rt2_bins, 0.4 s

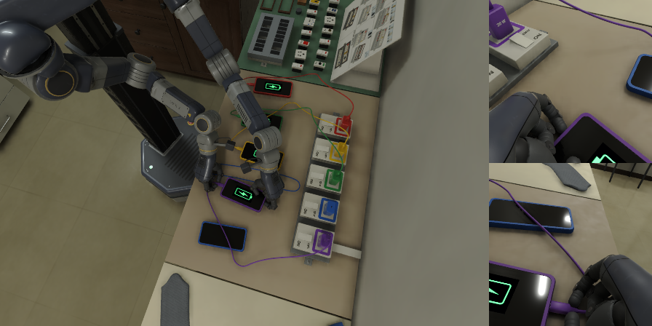R 460 -117 -3, 39 2 -92, 3 -100 -1, 0, tips 15 39 106, 18 60 109, 7 45 63, -10 43 56, -22 42 51. L 609 -78 1, -23 -38 -89, -96 25 15, 17, tips 19 -28 103, 16 -76 108, 7 -45 63, -10 -43 56, -22 -41 51. Base. Camera 727 -267 920, -24 27 -93, 81 59 -4

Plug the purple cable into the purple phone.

0 124 126 128 128 128 128 255 128 128 128 128 128 128 128 128 128 128 128 128 128 128 128 133 130 129 128 128 128 251 128 128 128 128 128 128 128 128 128 128 128 128 128 128 128 128 128 128
